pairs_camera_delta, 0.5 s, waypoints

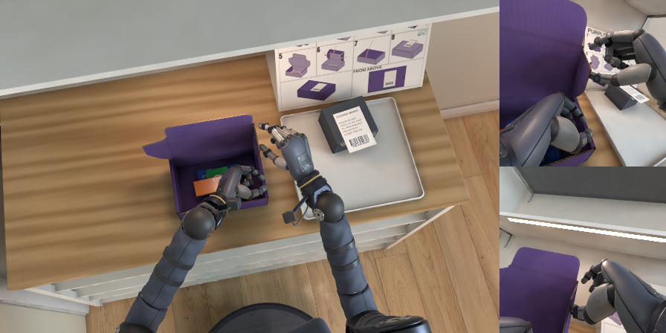R 32 -67 1205, -68 -44 59, -2 -79 -61, 28, tips 14 17 125, 15 77 125, 6 43 74, -10 40 66, -22 39 60. L 28 41 1289, 76 8 64, 15 94 -30, 4, tips 18 -33 123, 17 -60 124, 7 -43 72, -10 -40 64, -21 -39 58. Base. Camera 2115, 1 -32 -95

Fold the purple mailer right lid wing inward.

R: position x=-3 y=-7 z=+11 rotation rx=-21.3 ry=-3.9 rz=-3.5 grip=-1 thumb thumb_x=+4 thumb_y=+0 thumb_z=+0 index index_x=+0 index_y=+0 index_z=+0 middle middle_x=+0 middle_y=+0 middle_z=-1 ring ring_x=+0 ring_y=+0 ring_z=+0 little little_x=+1 little_y=+0 little_z=-1 | L: position x=+1 y=+4 z=+10 rotation rx=-1.1 ry=-0.6 rz=+0.3 grip=+7 thumb thumb_x=-3 thumb_y=+4 thumb_z=+1 index index_x=-1 index_y=-4 index_z=+1 middle middle_x=+0 middle_y=+0 middle_z=+0 little little_x=+0 little_y=+0 little_z=+0 | base forward=+0 left=+0 turn_left=+0.0
